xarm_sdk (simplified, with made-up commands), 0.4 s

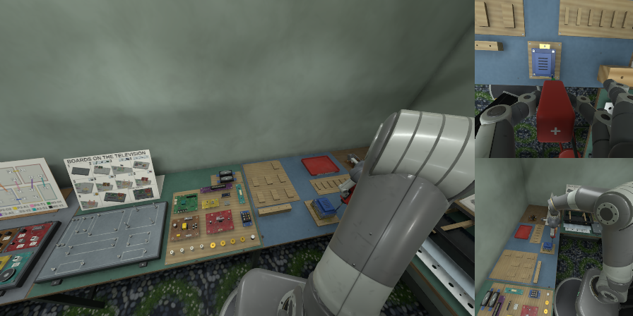R 526 -246 228, 1 -2 -100, 37 -93 2, 35, tips 0 -31 175, 30 95 176, 0 28 178, -30 95 176. Base. Camera 21 173 824, 72 14 -68, 20 -98 0
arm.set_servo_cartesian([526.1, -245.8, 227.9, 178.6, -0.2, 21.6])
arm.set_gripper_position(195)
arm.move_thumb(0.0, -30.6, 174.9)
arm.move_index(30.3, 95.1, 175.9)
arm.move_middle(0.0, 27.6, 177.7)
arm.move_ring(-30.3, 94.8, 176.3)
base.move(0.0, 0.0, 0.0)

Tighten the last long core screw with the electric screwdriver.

arm.set_servo_cartesian([525.4, -245.8, 224.2, 178.6, 0.0, 21.5])
arm.set_gripper_position(112)
arm.move_thumb(0.0, -7.2, 166.4)
arm.move_index(30.3, 94.8, 176.0)
arm.move_middle(0.0, -10.5, 160.7)
arm.move_ring(-30.3, 95.1, 176.1)
